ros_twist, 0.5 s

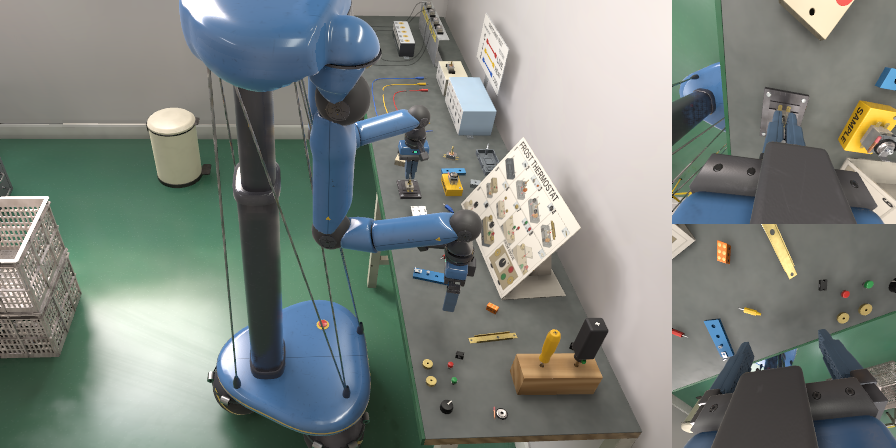R 369 -293 139, 0 0 -100, -23 -97 0, 94. L 373 315 56, 0 0 -100, 100 -1 0, 8. Base. Camera -22 -1278 1246, 7 75 -66, 100 -6 4

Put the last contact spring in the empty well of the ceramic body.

right_twist: {linear: {x: 0.000, y: 0.000, z: 0.000}, angular: {x: 0.00, y: 0.00, z: 0.00}}
right_gripper: {position: 0.094}
left_twist: {linear: {x: 0.000, y: -0.001, z: -0.031}, angular: {x: 0.00, y: 0.00, z: 0.00}}
left_gripper: {position: 0.007}
cmd_vel: {linear: {x: 0.000, y: 0.000}, angular: {z: 0.000}}
